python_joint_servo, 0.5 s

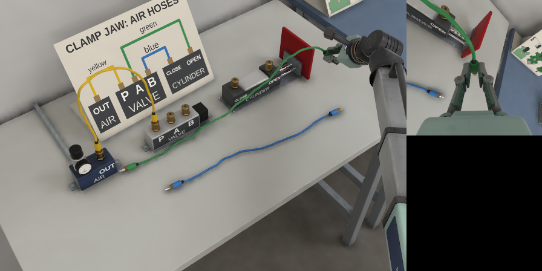R joints 71 91 148 166 30 -51 94, 440 -839 158, 58 -48 -66, -10 -84 53, 15. Torso joints 660. Base. Camera 275 304 1097, 30 -58 -76, -91 -42 -3
arm.servo_j([1.232, 1.593, 0.148, 0.166, 0.527, -0.888, 1.634])
arm.gripper.move(0.015)
torso.move(0.660)
base.move(0.000, 0.000, 0.000)

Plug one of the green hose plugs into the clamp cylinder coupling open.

arm.servo_j([1.238, 1.544, 0.140, 0.157, 0.914, -0.804, 1.797])
arm.gripper.move(0.000)
